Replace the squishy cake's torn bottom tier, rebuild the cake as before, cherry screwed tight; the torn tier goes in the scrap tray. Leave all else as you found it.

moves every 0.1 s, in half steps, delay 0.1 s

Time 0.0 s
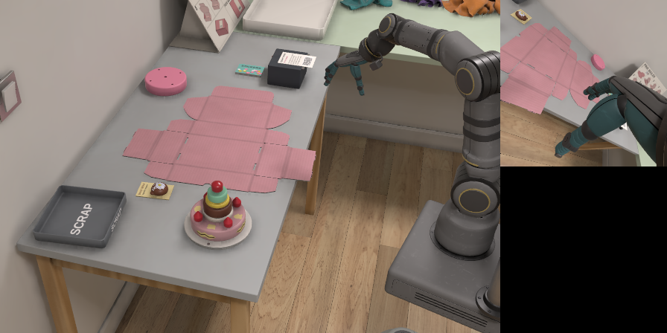C538 R567721612500600500414500550081t513490603i518589604m503590605e621664530

hold
R500496500
R500484500e500484500
R498466501e500466500
R499448503e500452500
R499440503e500450500
R501440502e502450499
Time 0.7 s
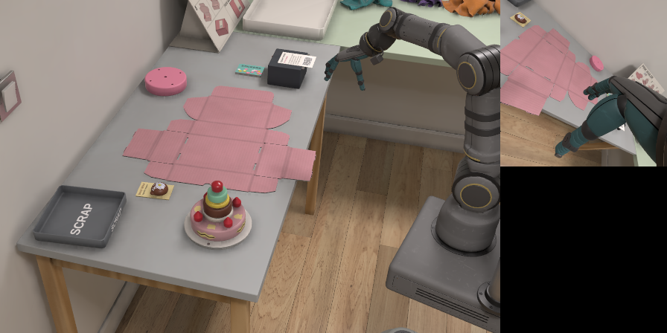C538 R567715612500600500414500550081t513490603i518589604m503590605e622657530

R500446500e500450500
R500450500e500450500
R498454501e500450500
R498452501e500450500
R500454500e500450500
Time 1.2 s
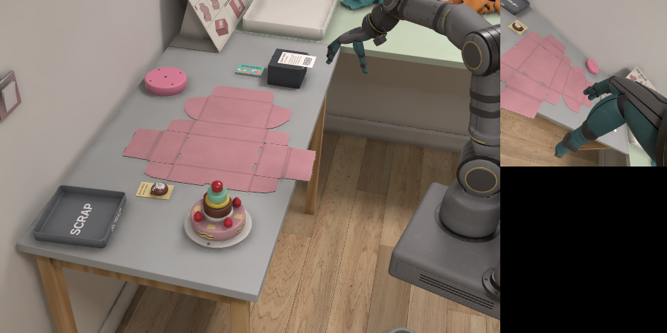C538 R567703612500600500414500550081t513490603i518589604m503590605e622646530

R500462500e498450501
hold
hold
hold
hold
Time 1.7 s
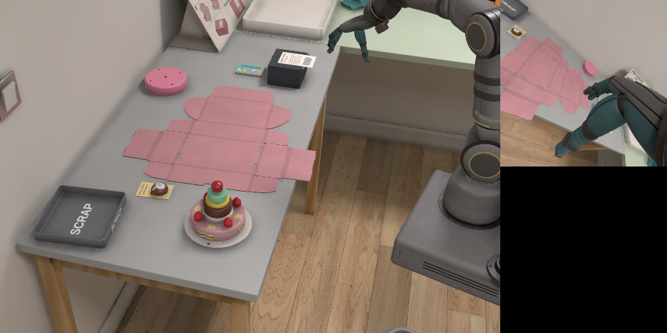C538 R567697612500600500414500550081t513490603i518589604m503590605e621640530

hold
hold
B501499500
B505496502
R499498503 B511492504
B518487506
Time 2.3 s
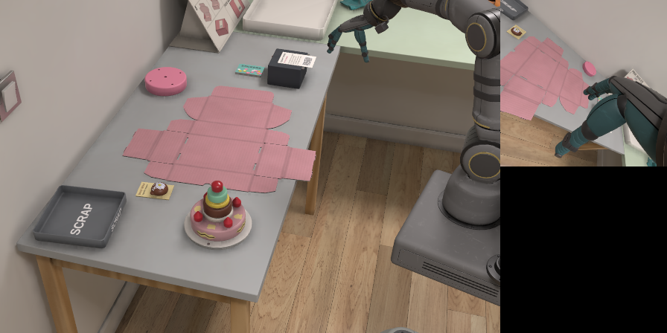C538 R566697613500600500413500550081t513490603i518589604m503590605e620640532

B525482508
B532477511
B537473513
B542470514
B547467516
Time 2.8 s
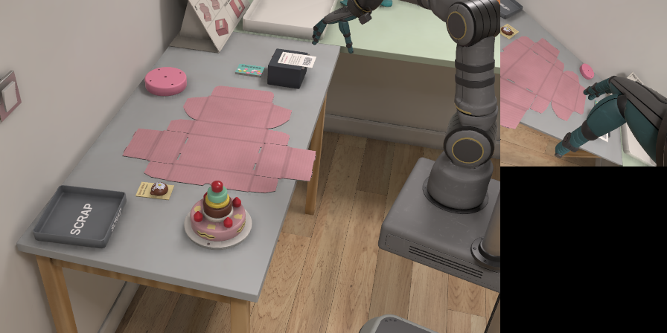C538 R555697627500600500412500547081t513490603i518589604m503590605e611640550

B552464518
B555461519
B558458519
B560457520
B562456521
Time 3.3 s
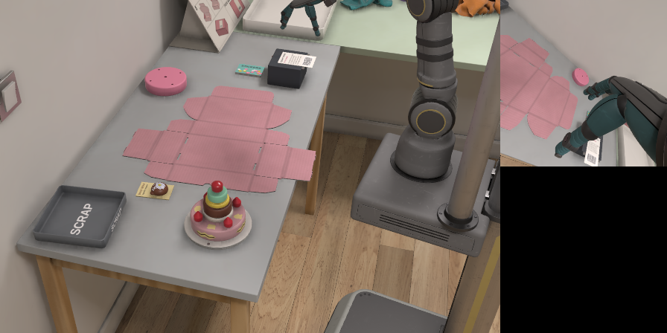C538 R534697651500600500409500541081t513490603i518589604m503590605e594640579

B563456522
B563456521
B562456521
B560457520
B558459520
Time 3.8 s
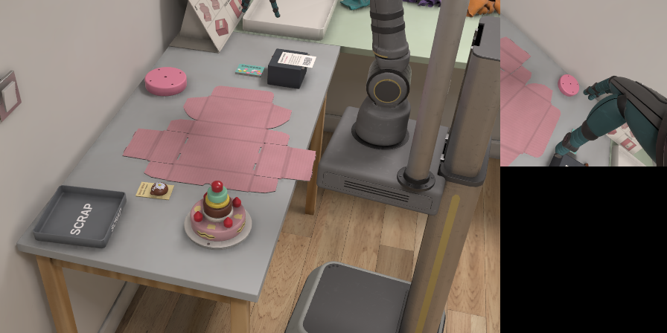C538 R506697678500600500406500534081t513490603i518589604m503590605e573640610

B555461519
B551463518
B547466516
B542470514
B537474512
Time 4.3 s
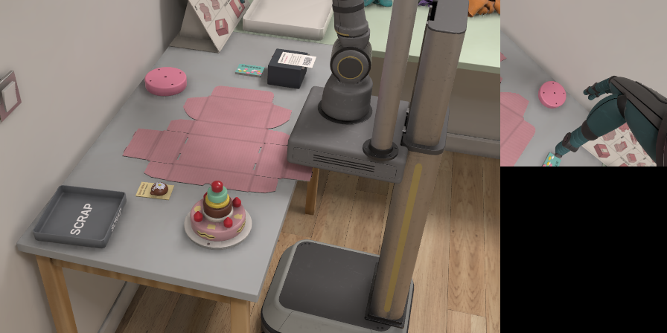C538 R483697698500600500404500528081t513490603i518589604m503590605e554640633

B531478510
B525482509
B518487507
B511492504
B505496501
